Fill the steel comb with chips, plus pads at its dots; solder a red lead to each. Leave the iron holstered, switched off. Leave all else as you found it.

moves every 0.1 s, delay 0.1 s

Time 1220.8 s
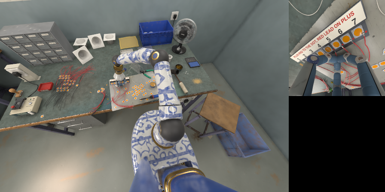C561 R446679376489598487558496418000t500495635i506504636m495504635e518585348

hold
hold
hold
Rt500504496i495496495m504496496
Rt500499497i500499496m499499497
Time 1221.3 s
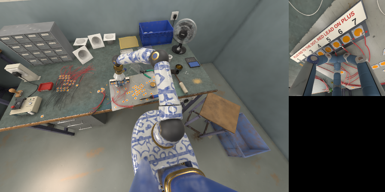C561 R446679376489598487558496418000t500495635i506504636m495504635e518585348

Rt500492498i505502497m494502498
Rt500491499i506503498m493503499
Rt500493499i505503499
Rm497502500
hold
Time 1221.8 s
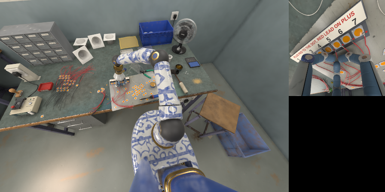C561 R446679376489598487558496418009t500487633i511506632m489506633e518585348

hold
hold
hold
hold
hold
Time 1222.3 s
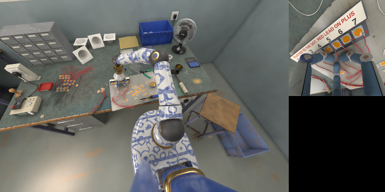C561 R446679376489598487558496418014t500485632i513507632m487507633e518585348

hold
hold
hold
hold
R500496500
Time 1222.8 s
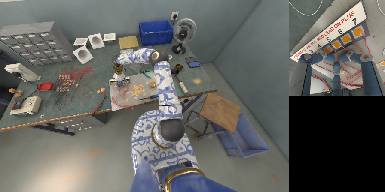C561 R446679376489598487558496418014t500485632i513507632m487507633e518585348

R500493500501499499500
R498492500508494494500e490490495
R496494501514489489500
R495496501511491491500
R498498500505496497500
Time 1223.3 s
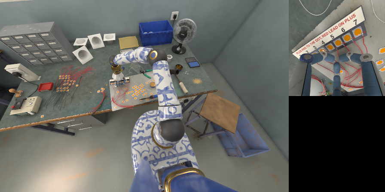C561 R445676376497600496564499423014t500485632i513507632m487507633e514581346

hold
hold
hold
hold
hold
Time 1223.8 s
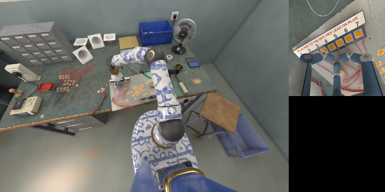C561 R445676377500600500566500425014t500485632i513507632m487507633e512580345

R503502500492506506500
R506504500485512511500
R506505501488510509500
R502506500
R499505499
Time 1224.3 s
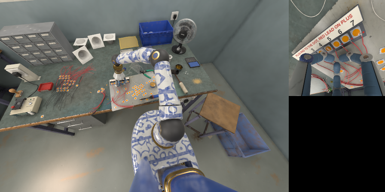C561 R446677376489599487558496418014t500485632i513507632m487507633e519584348

R500504499
hold
hold
R500500500
hold
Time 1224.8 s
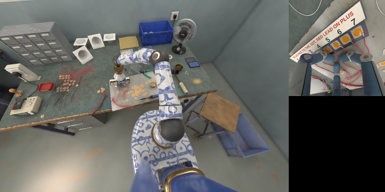C561 R446679376488598487557496418014t500485632i513507632m487507633e519585348

hold
Rt500501500
Rt500505500i496498500m504497500
hold
Rt500505500i496498500m504498500
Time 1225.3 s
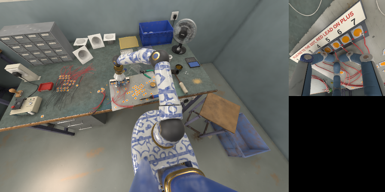C561 R446679376488598487557496418013t500485632i513507632m487507633e519585348

Rt500504500i496497500m505498500
Rt500504500i496497500m505498500
Rt500504500i496498500m504497500
Rt500505500i495497499m505497499
Rt500506500i494497499m506496499
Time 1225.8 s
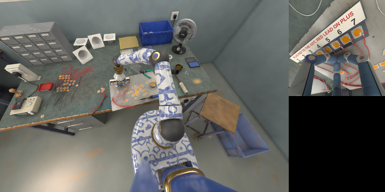C561 R446679376488598487557496418000t500492633i507504634m493504634e519585348

Rt500506499
Rt500503498i496498497m504497497
Rt500506495i493495494m507495494
Rt500508494i491494493m509494492
R500498500
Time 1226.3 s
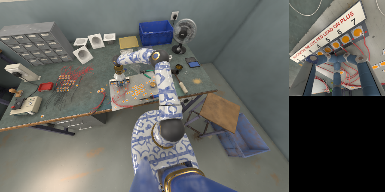C561 R446679376488598487557496418000t500494635i507504636m494504636e519585348

R499497500i492495494
R495497500
R492498500
hold
hold
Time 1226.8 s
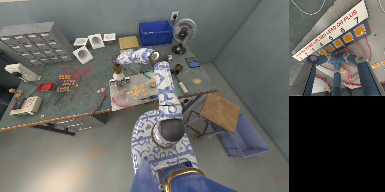C561 R444678376488598487557496418000t500495634i506504635m495504635e517586348

hold
hold
hold
R500500500
hold
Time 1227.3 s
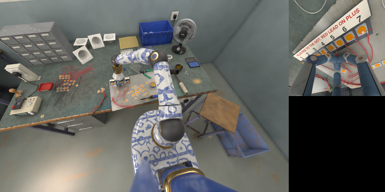C561 R444678376488598487557496418000t500495634i506504635m495504635e517586348

hold
R499500501
R498501501
R499502501
R500502500
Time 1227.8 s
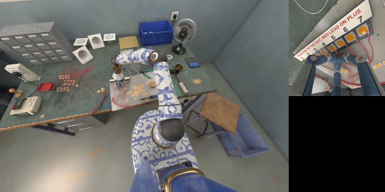C561 R444678376488598487557496418000t500495634i506504635m495504635e517586348

hold
hold
hold
R500500500
hold
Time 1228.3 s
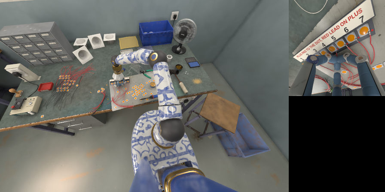C561 R444679376488598487557496418000t500495634i506504635m495504635e517586348

hold
hold
R501500501
hold
hold
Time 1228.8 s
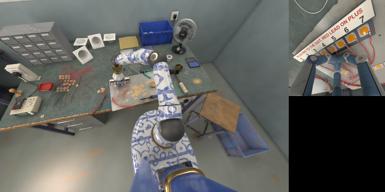C561 R444679376488598487557496418000t500495634i506504635m495504635e516587348

R500499500
hold
hold
hold
Rt500505496i493496494m507495494
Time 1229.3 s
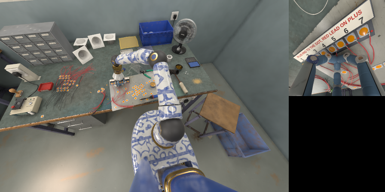C561 R444679377488598487557496418000t500495634i506504635m495504635e517586348

Rt500499497i499499496m501498496
Rt500493498i505502497m495502497
Rt500491499i507504498m492503498
Rt500493500m493503499
Rm496502500
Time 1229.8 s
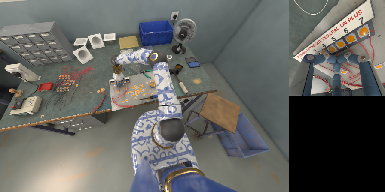C561 R444679377488598487557496418003t500490632i509504632m492505633e517586348

Ri501501501
hold
hold
hold
hold
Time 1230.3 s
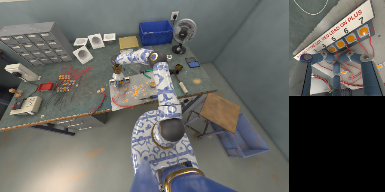C561 R444679377488598487557496418014t500485632i513507633m487507632e517586348

hold
hold
hold
hold
hold
